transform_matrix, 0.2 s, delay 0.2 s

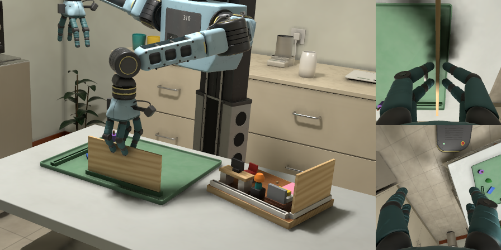R 432 -196 294, 0 0 -100, 0 100 0, 112, tips 19 -66 131, 19 66 131, -19 66 131, -19 -66 131. L 574 355 111, 0 0 -100, 93 37 0, 14, tips 19 15 131, 19 -15 131, -19 -16 131, -19 15 131. Base. Camera 1240 1401 577, -61 -73 -31, -78 63 6
right matrix: -1.000 0.000 -0.002 0.432 0.000 1.000 -0.001 -0.196 0.002 -0.001 -1.000 0.294; gripper: 0.112; thumb: 0.019 -0.066 0.131; index: 0.019 0.066 0.131; middle: -0.019 0.066 0.131; ring: -0.019 -0.066 0.131
left matrix: -0.370 0.929 -0.003 0.574 0.929 0.370 0.000 0.355 0.001 -0.003 -1.000 0.111; gripper: 0.014; thumb: 0.019 0.015 0.131; index: 0.019 -0.015 0.131; middle: -0.019 -0.016 0.131; ring: -0.019 0.015 0.131
base: 0.000 0.000 0.000

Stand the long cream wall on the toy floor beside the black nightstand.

right matrix: -1.000 0.000 -0.002 0.432 0.000 1.000 0.000 -0.196 0.002 0.000 -1.000 0.294
left matrix: -0.369 0.929 -0.004 0.573 0.929 0.369 -0.001 0.356 0.001 -0.004 -1.000 0.107; middle: -0.019 -0.015 0.131; ring: -0.019 0.014 0.131
